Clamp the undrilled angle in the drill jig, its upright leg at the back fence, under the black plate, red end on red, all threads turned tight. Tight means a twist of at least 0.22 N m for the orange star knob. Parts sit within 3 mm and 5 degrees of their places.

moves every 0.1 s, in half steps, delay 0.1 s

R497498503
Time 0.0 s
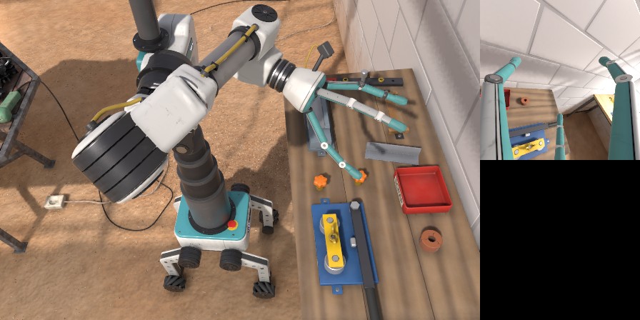C553 R551650374583529452451497413175t500404700i583548700m417548700e450604335

B500502500
B499509501
B498518503
B497527504
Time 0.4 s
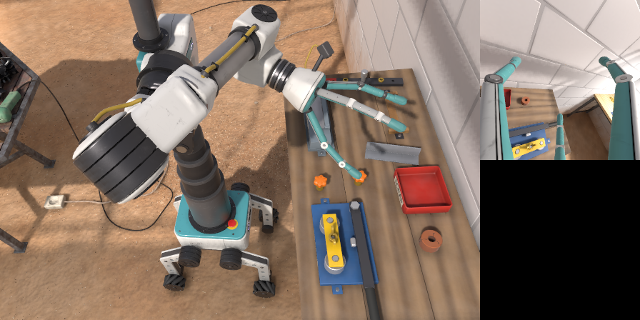C553 R551651375583530452451498413175t500404700i583548700m417548700e450604336

B496536505
B495544506
B494551507
B494556508
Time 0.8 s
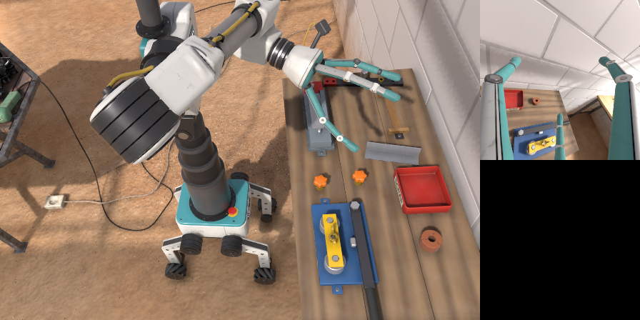C553 R552651398584529454453497412175t500404700i583548700m417548700e453602358

B493561508
B493565509
B492568510
B492570510
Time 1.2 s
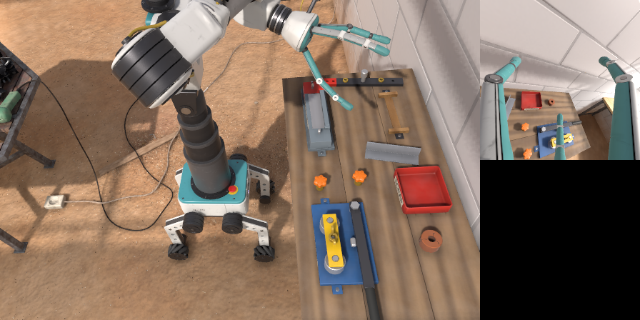C553 R553650428585529456455497411175t500404700i583548700m417548700e455602386

B492571510
B492571510
B492570510
B492568509
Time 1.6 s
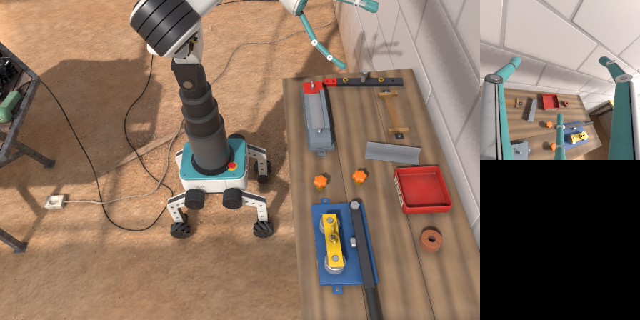C553 R553650462586529459457497410175t500404700i583548700m417548700e456603416

B493564509
B493558508
B494552507
R498498496 B495546506
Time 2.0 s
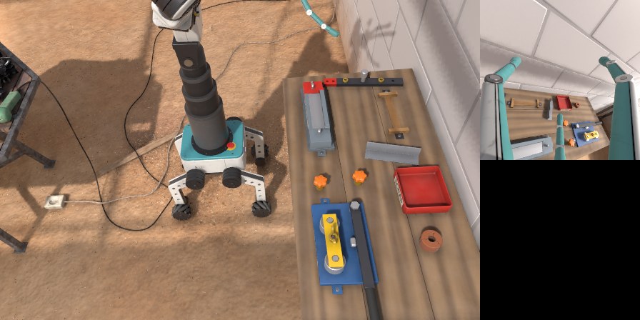C553 R553650491587529460459497409175t500404700i583548700m417548700e456604441

B496539506
B496531505
B497522503
B499513501
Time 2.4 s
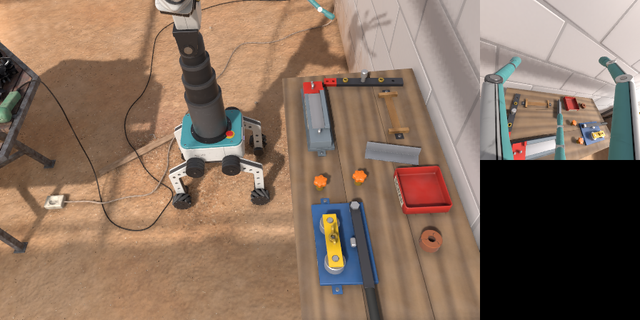C553 R552650506588529462461497408175t500404700i583548700m417548700e456605452

hold
hold
hold
hold
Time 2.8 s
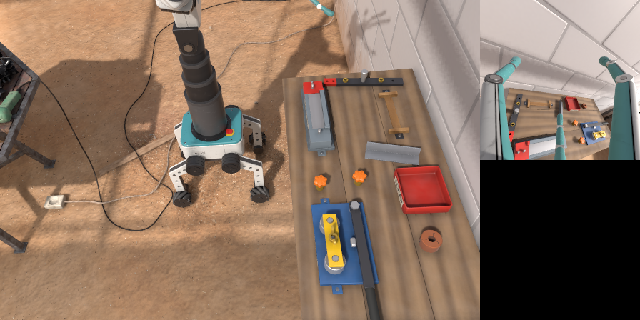C553 R552651507588529462461497408175t500404700i583548700m417548700e455605455

hold
hold
R500506500t500504500i497498500m503498500 B500500500
R504520485501500502500t500509500i492495500m508495500
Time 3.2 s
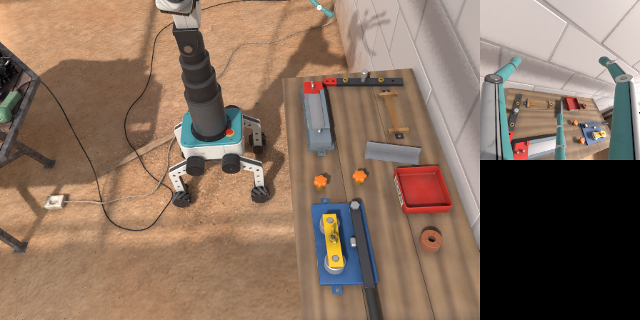C553 R552651507588529462461497408175t500405700i583548700m417548700e456604456

R511540466502498505500t500512500i490494500m510494500
R515556451503498507500t500511500i490495500m510495500
R520572438505496511500t500511500i490495500m510495500
R523584426506496513500t500511500i490495500m510495500
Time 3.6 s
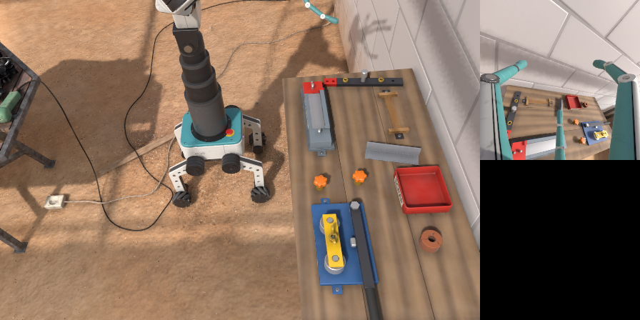C553 R555659500587533463462497408148t500420700i569540700m431540700e454614449

R528592417507494516500t500511500i491494500m509494500
R529596414507494516500t500511500i491494500m509494500
R532598415508494518500t500511500i491494500m509494500
R530600416509494520500t500511500i490495500m510495500
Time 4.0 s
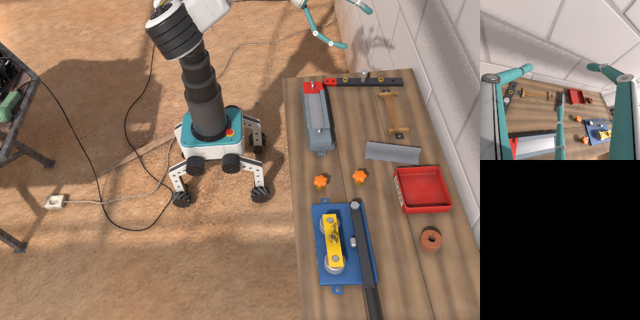C553 R559674487585542467465498406123t500433700i559534700m441534700e449631439

R532598415510494522500t500511500i490495500m510495500
R532598415510492522500t500511500i490495500m510495500
R532598415508492523500t500511500i490494500m510494500e465654492
R532600415508492523500t500512500i490494500m510494500e475618503
